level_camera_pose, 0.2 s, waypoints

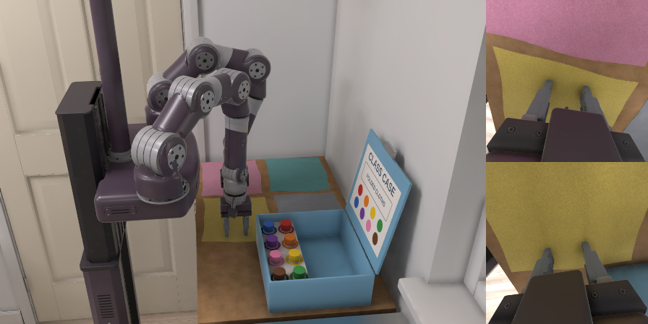R -32 996 1315, 0 100 0, 100 0 10, 50. L -38 996 1487, 0 100 0, 100 0 10, 49. Base. Camera 1009, 0 49 87, 100 1 0
R492749579500600500600500510050 L491749622500600500600500510049 B500500500

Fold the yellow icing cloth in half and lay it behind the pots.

R492749579500600500600500510044 L491749622500600500600500510043
